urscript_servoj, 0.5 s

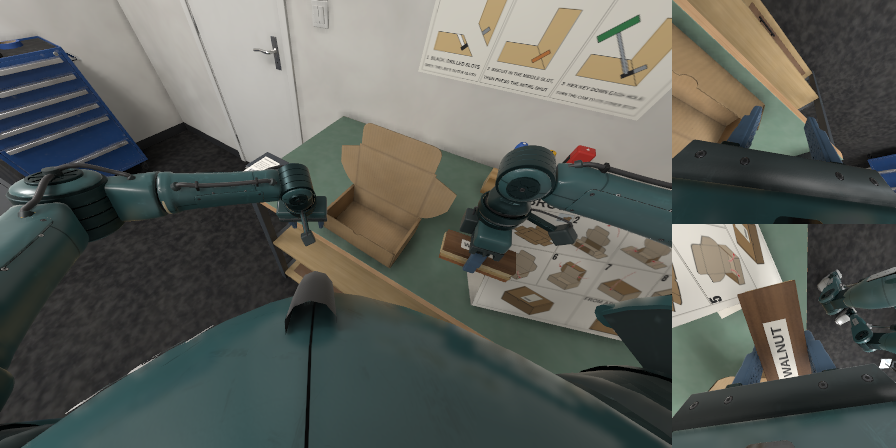R joints 55 73 -64 130 77 -97 -5, 324 -308 177, -4 -10 -99, -86 51 -1, 52. L joints 76 22 -97 96 58 -75 76, 491 42 108, 31 -2 -95, 7 100 0, 60. Torso joints 464. Base. Head -4 51. Camera 106 -5 586, 62 -5 -78, -8 -100 0
servoj([0.9621, 1.2799, -1.1119, 2.2726, 1.3388, -1.6855, -0.0824]) # right
rq_move(136) # right
servoj([1.3287, 0.3803, -1.6930, 1.6697, 1.0100, -1.3015, 1.3274]) # left
rq_move(115) # left
set_torso([0.464])
set_base([0.000, 0.000, 0.0000])
set_head([-0.0782, 0.8987])

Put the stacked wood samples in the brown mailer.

servoj([0.9621, 1.2830, -1.1111, 2.2739, 1.3401, -1.6844, -0.0837]) # right
rq_move(154) # right
servoj([1.3290, 0.3788, -1.6933, 1.6703, 1.0093, -1.3031, 1.3291]) # left
set_base([0.045, 0.072, 0.0001])
